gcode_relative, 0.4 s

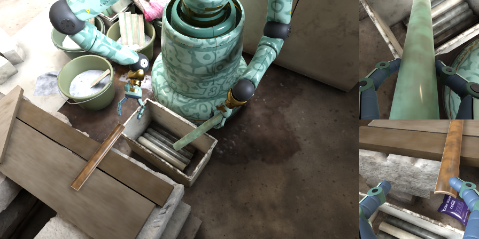R 303 -341 403, 81 -40 -43, -46 -89 -2, 54, tips 0 -32 96, 0 33 97. L 358 -66 320, 6 -52 -85, -99 -11 0, 25, tips 0 17 96, 0 -19 96. Camera 753 -265 1136, -47 9 -88, 25 97 -3

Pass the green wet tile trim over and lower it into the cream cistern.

T1 G91 G1 X18.2 Y-50.3 Z-6.7 A4.2 B9.7 C-11.9 S53.7
T2 G91 G1 X0.0 Y0.0 Z0.0 A0.0 B0.0 C0.0 S10.6
